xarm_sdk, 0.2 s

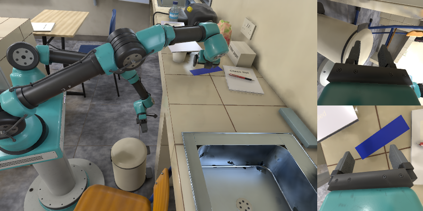R 870 -36 1018, 23 63 -75, 94 -34 0, 91. L 603 87 443, -3 -88 -47, -10 -46 88, 47. Camera 349 -795 1491, 27 70 -66, 95 -30 7
right.set_servo_cartesian([869.9, -35.7, 1018.5, 179.9, -41.7, 70.3])
right.set_gripper_position(823)
left.set_servo_cartesian([602.9, 87.0, 443.0, 118.0, -4.2, -4.1])
left.set_gripper_position(425)

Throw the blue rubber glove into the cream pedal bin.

right.set_servo_cartesian([869.9, -35.6, 1018.5, 179.9, -41.7, 70.3])
left.set_servo_cartesian([608.9, 71.4, 404.7, 116.3, -6.5, -2.9])
left.set_gripper_position(398)
